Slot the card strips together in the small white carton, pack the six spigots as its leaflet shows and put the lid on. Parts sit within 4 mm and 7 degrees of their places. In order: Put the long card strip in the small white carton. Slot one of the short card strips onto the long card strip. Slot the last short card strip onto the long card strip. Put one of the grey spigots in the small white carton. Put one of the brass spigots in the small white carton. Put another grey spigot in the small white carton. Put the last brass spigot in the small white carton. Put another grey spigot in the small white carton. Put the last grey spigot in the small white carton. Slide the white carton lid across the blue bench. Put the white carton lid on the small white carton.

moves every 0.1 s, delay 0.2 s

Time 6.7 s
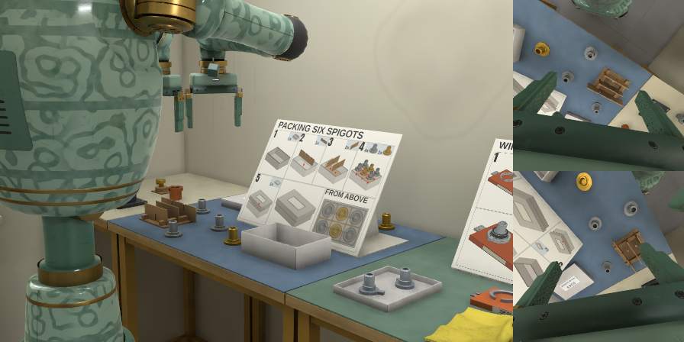C511 R471553660499600500405499468110e515497601 L440553648500600501413500550110e375489680

R500520499e503519502 L499520499e502517503
R500520499e503519502 L499520499499500501500e502516503
R500519500e503517502 L500519500e502516503
R500519500e503517503 L500518500e503516503
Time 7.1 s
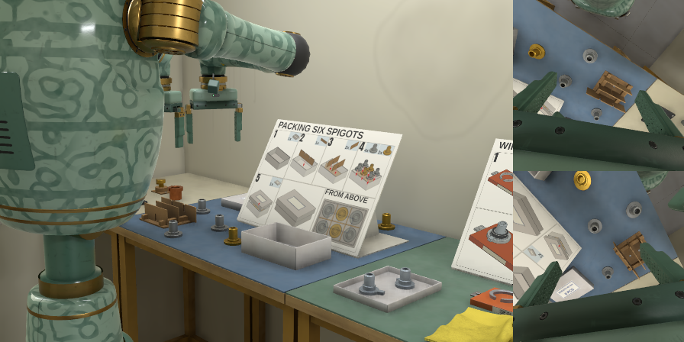C511 R471562660499600500405499468110e516505602 L440562648500600501413500550110e376496682

R499519500e504518503 L500520500e503516504
R499520500e504519503 L500521499e503517504
R500521500e504519503 L500520500e503517504
R500522499e504519503 L500521500e503517504
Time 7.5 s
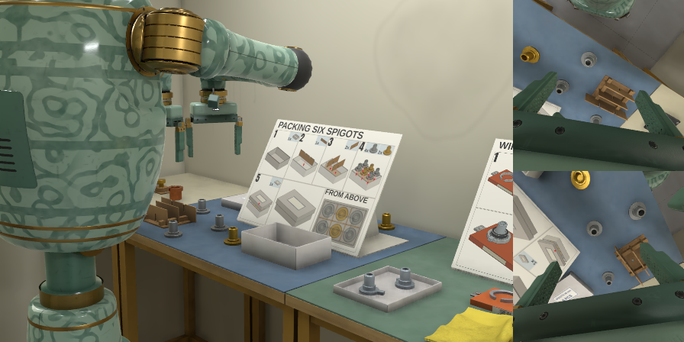C511 R471570660499600500405499468110e517513604 L440571648499600500413499550110e377503683

R500521499e504518503 L499521499e503517504
R500518500e504517503 L500519499e503515504
R500518500e504517503 L500519500e503514504
R499519499e504516504 L500519500e504514504
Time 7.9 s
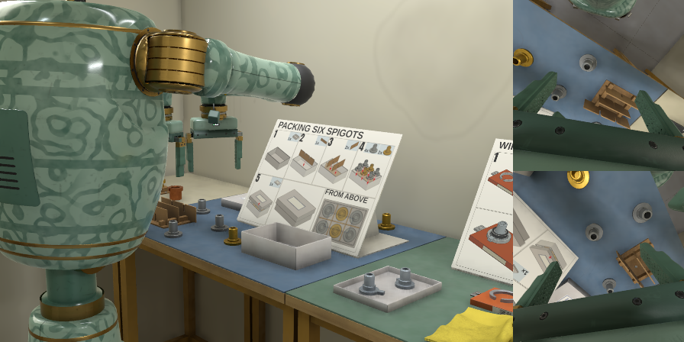C511 R471580660499600500405499468110e519521605 L440580648499600500413500550110e379511685

R499520499e505516504 L499519499e504515505
R500520500e505517504 L499520499e504515505
R500519500e505517504 L499520500500499500500e505514505
R499517499e505515505 L500517500e505512505
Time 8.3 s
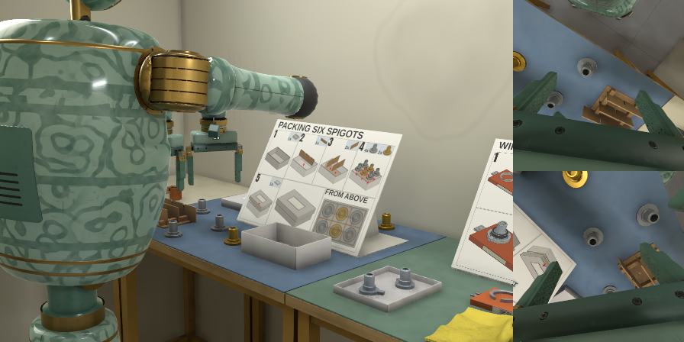C511 R471588660499600500405499468110e521528607 L440588648499600500413500550110e380517687

R499514499e506513505 L500514499e505510505
R500510500e504508504 L500511499e504505503
R500507500e502503502 L500507500e503501502
Re501499501 L500503500e502497500
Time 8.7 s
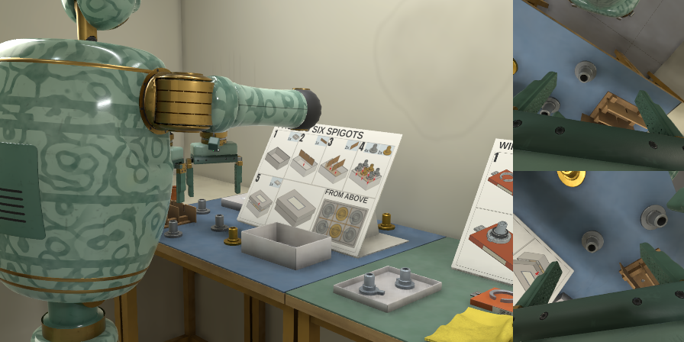C511 R471594660499600500405499468110e523535609 L440595648500600500413500549110e382522689

hold
L499501499501500500500
hold
R500501499
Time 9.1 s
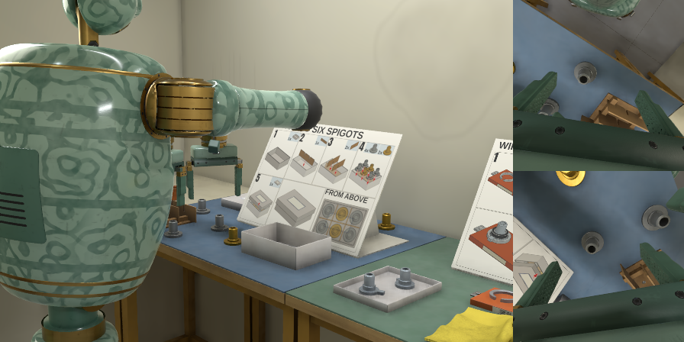C511 R471596660499600500405499468110e524535610 L440597648500600500413500549110e383522689

hold
R500501503500498500460
R500504510500495500460
R495505518500490500460
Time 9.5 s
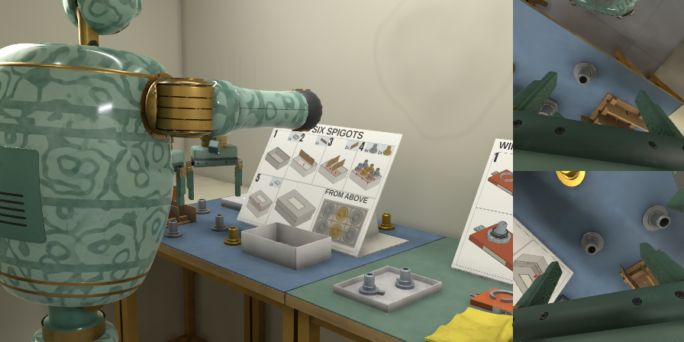C511 R471596660499600500405499468110e524535609 L440597648500600501413499549110e384522689

R488504526500486500460 L500500500
R478501530501484500460
R467497531501483500488
R462497529501483500500
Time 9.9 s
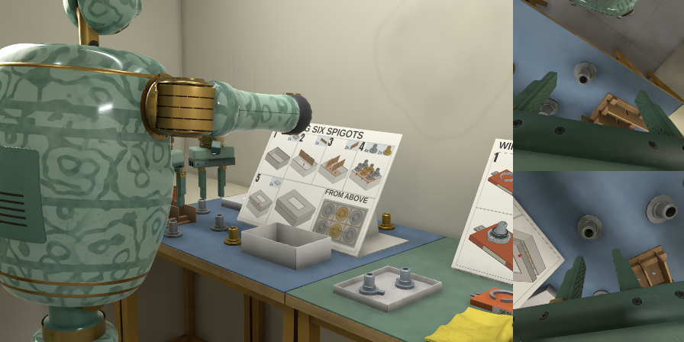C511 R468598669499600499412499453028e518538614 L440597648500600501413499549110e384522689

R465504524501485500500
R475512517501489500500
R487518509
R495516503
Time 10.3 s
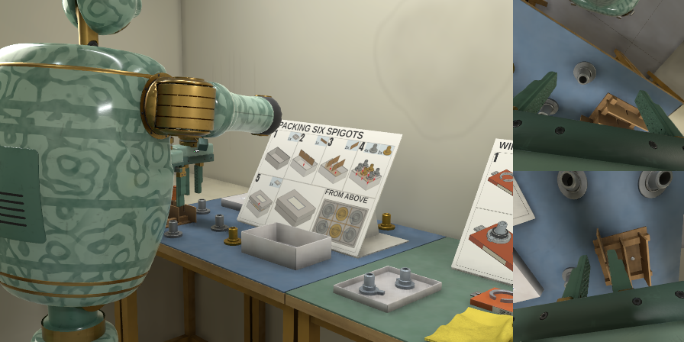C511 R454598679499600499423499436026e502540624 L440597648500600501413499549110e384522689

R499509500
hold
hold
hold
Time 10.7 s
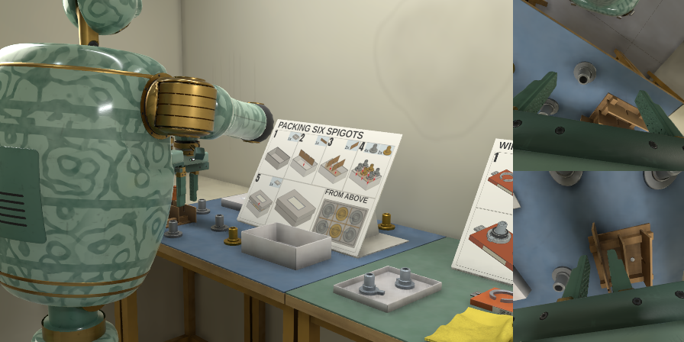C511 R451604681499600500426499432026e497544625 L440597648500600501413499549110e384522689

hold
R499505499
R499510498500500499500
R500513498
R500513499
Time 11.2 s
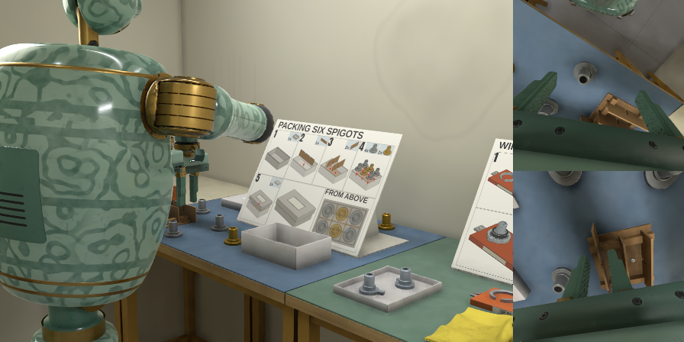C511 R451606681499600500426499432026e498544625 L440597648500600501413499549110e384522689

R500509499
R500504499
hold
hold
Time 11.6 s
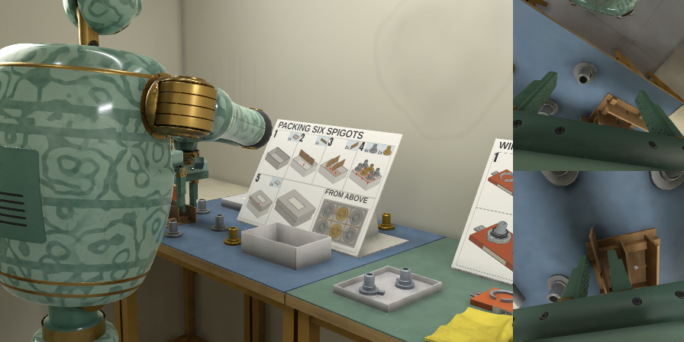C511 R451610681500600500426500432026e497547625 L440597648500600501413499549110e384522689

R500500500500500500474
hold
hold
hold
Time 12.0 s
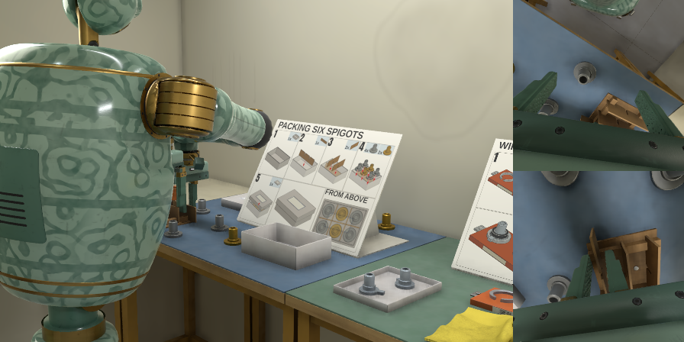C511 R451611681500600500426500432005e497548625 L440597648500600501413499549110e384522689

hold
hold
R499489499
R500477499
R501464499
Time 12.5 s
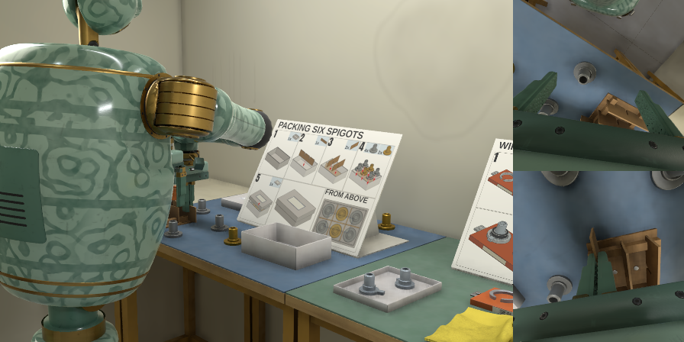C511 R451611681500600500426500432002e497548625 L440597648500600501413499549110e384522689

R503457497
R513457491499501500500
R525462483499502500500
R534470476499502500500
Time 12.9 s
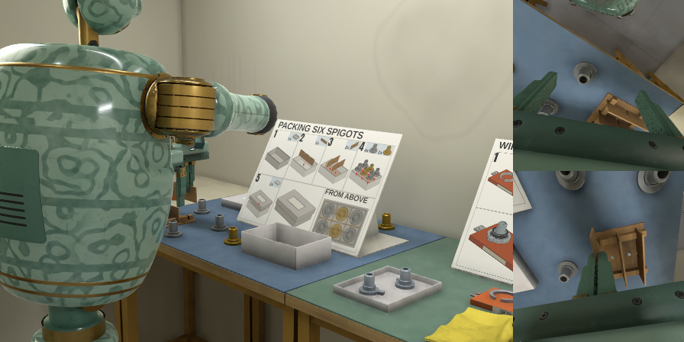C511 R451597680500600501426500432002e499539625 L440597648500600501413499549110e384522689

R538478472499503500500
R538486467499503500500
R537493463499503500500
R535499460
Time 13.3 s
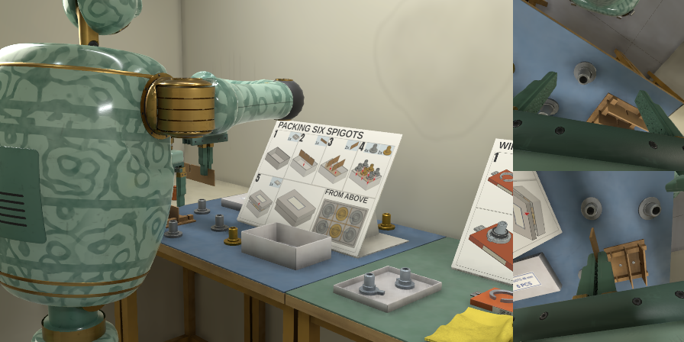C511 R465584672500600501424500435002e514530618 L440597648500600501413499549110e384522689

R533504458499502500500
R531507456499502500500e531506458
R531507456499502500500e528507456
R531507456499502500500e525506453
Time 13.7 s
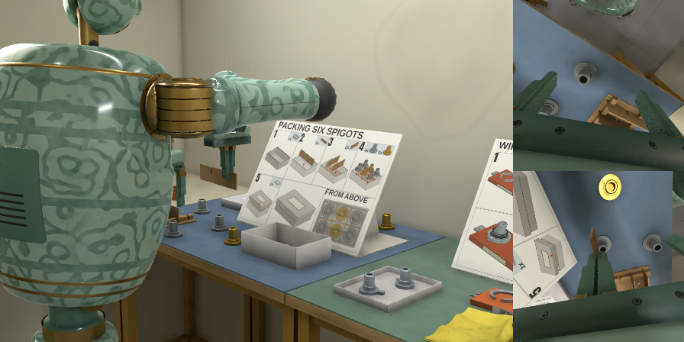C511 R481583653499600501422500438002e530529602 L440597648500600501413499549110e384522689

R531507456499503500500
R531507456
R530507457499502500500
R530507457498502500500
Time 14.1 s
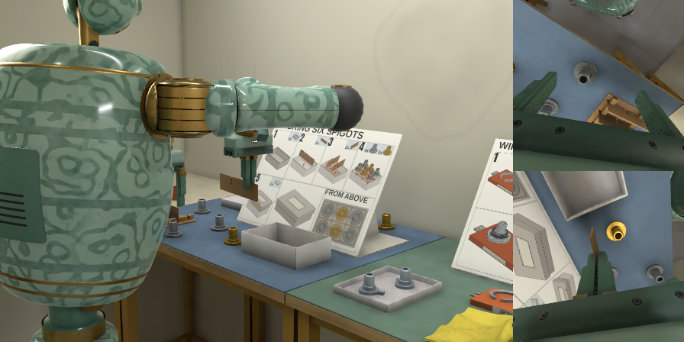C511 R495586635499600501420500441002e542531582 L440597648500600501413499549110e384522689

R531507456499502499500
R531507456499502499500
R530508456499502500500
R528510460499502500500
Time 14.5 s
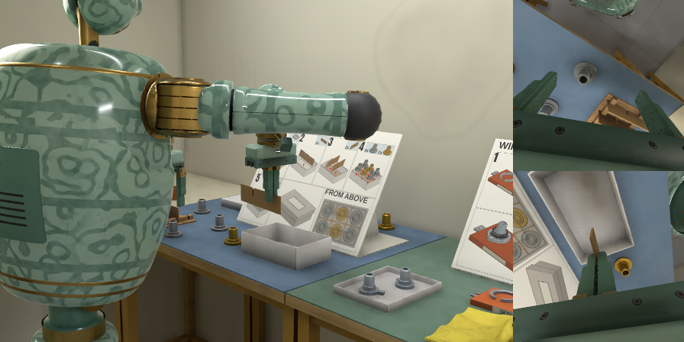C511 R509589618499600501418500443002e547533559 L440597648500600501413499549110e384522689

R524512466499502499500
R516515478
R507517489
R502511496
